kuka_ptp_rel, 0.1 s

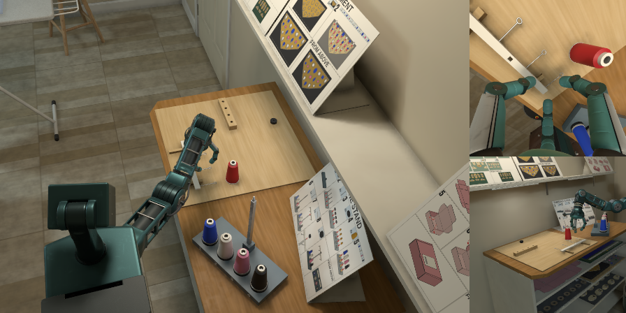R joints 41 70 50 27 -97 124, 565 -386 113, -7 -15 -99, -93 -36 12, 46, tips 0 -32 152, 27 16 152, -27 15 152. Torso joints 500. Base. Camera -584 -109 1440, 64 -22 -74, -29 -96 4

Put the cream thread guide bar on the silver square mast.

PTP_REL {A1 0.70, A2 -0.59, A3 -0.11, A4 3.08, A5 -0.50, A6 -0.70}
GRIP(46.0)
